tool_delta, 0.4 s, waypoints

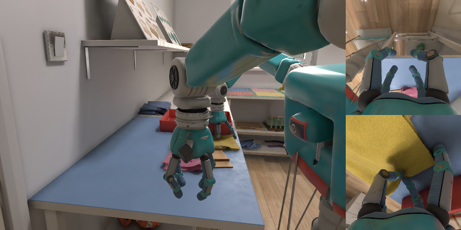R 200 359 1013, 6 100 -2, 5 1 100, 0, tips 0 -8 120, 77 0 121, 0 5 118, -75 0 122. L 36 251 421, 1 100 -1, -82 0 -57, 43, tips 0 29 123, 28 0 123, 0 -28 123, -28 0 123. Base. Camera 371, 0 24 97, 100 0 0

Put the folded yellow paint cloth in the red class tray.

R500500494500498501500t500514490i498500501m500481486r500500500 L500500500500500500501t500501500i500500500m500499500r500500500 B500500500
